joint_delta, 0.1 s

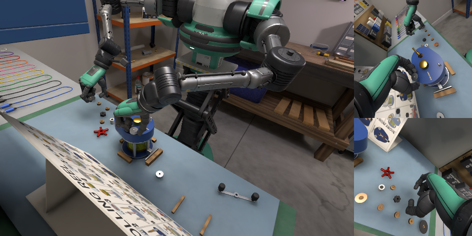R joints 89 65 -109 115 38 -52 73, 492 -234 93, 1 0 -100, 100 -1 1, 19, tips 17 24 106, 17 71 107, 7 43 74, -10 40 66, -21 39 59. L joints 79 30 -80 69 107 -63 -55, 561 55 152, 0 -2 -100, -9 100 -2, 26, tips 15 -26 124, 23 -67 125, 6 -67 125, -10 -40 65, -22 -40 58. Torso joints 293. Base. Camera 857 358 525, -70 -38 -60, -56 82 12

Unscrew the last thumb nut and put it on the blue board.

R500501500500500501500499t500501501i500500500m500500500r500500500l500500500 L509388526307547326231501t500499500i500501500m500500500r500500501l500500501 B500500500
